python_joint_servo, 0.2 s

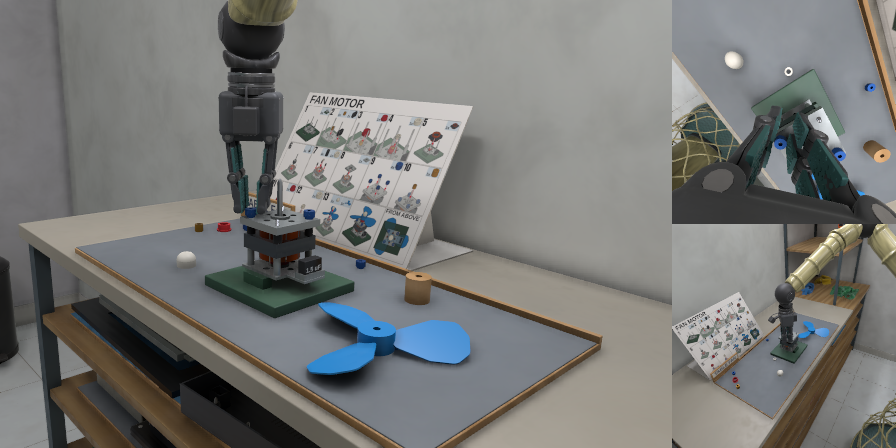R joints 136 26 41 107 -53 -60 24, 709 -111 139, 0 0 -100, 48 -88 0, 18. Torso joints 518. Camera 53 -647 326, 83 50 -26, 52 -85 3
arm.servo_j([2.374, 0.456, 0.707, 1.863, -0.927, -1.055, 0.412])
arm.gripper.move(0.018)
torso.move(0.518)

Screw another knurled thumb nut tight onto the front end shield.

arm.servo_j([2.392, 0.474, 0.694, 1.897, -0.932, -1.047, 0.417])
